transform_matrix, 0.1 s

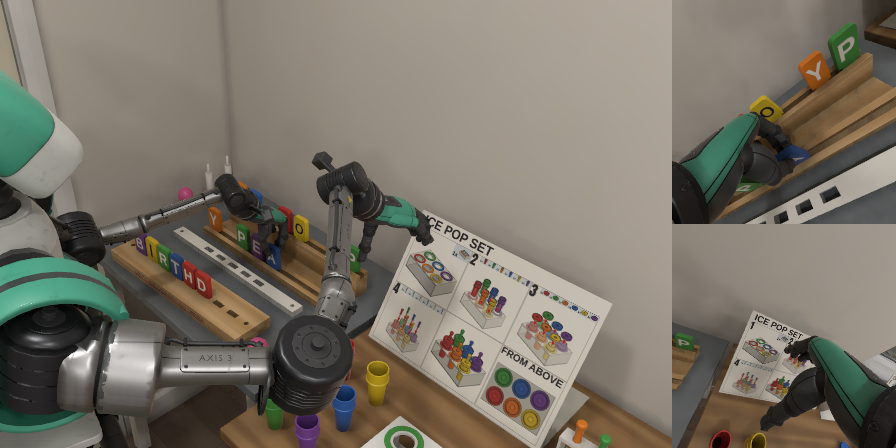R 622 -52 309, 13 11 -99, 99 -4 12, 96, tips 15 -12 123, 21 106 124, 4 106 125, -13 107 122, -28 104 102. L 586 346 70, -1 0 -100, -97 -23 1, 8, tips 15 -33 124, 24 -56 125, 6 -57 125, -10 -41 65, -21 -39 58. Base. Camera -9 -835 993, 46 70 -54, 84 -53 2
right matrix: 0.030 0.992 0.126 0.622 0.993 -0.044 0.110 -0.052 0.114 0.122 -0.986 0.309; gripper: 0.096; thumb: 0.015 -0.012 0.123; index: 0.021 0.106 0.124; middle: 0.004 0.106 0.125; ring: -0.013 0.107 0.122; little: -0.028 0.104 0.102
left matrix: 0.234 -0.972 -0.010 0.586 -0.972 -0.234 0.001 0.346 -0.003 0.010 -1.000 0.070; gripper: 0.008; thumb: 0.015 -0.033 0.124; index: 0.024 -0.056 0.125; middle: 0.006 -0.057 0.125; ring: -0.010 -0.041 0.065; little: -0.021 -0.039 0.058
base: 0.000 0.000 0.000

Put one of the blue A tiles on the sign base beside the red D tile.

right matrix: 0.030 0.992 0.126 0.622 0.993 -0.044 0.110 -0.052 0.114 0.122 -0.986 0.310
left matrix: 0.234 -0.972 -0.011 0.586 -0.972 -0.234 0.001 0.346 -0.003 0.010 -1.000 0.072; gripper: 0.000; thumb: 0.016 -0.048 0.120; index: 0.023 -0.049 0.122; middle: 0.006 -0.052 0.122; ring: -0.010 -0.041 0.062; little: -0.020 -0.039 0.056
